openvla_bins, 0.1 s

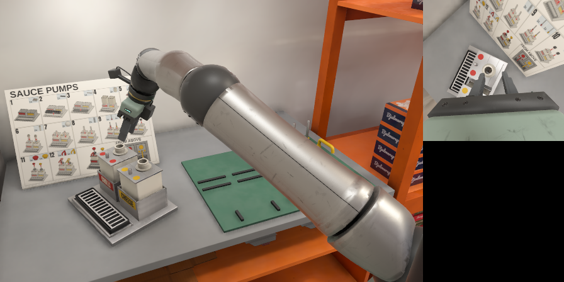R -235 -24 1015, -40 74 54, 28 -47 84, 38. Camera 1458, -1 -88 -48

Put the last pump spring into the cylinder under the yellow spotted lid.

146 124 132 127 128 126 88
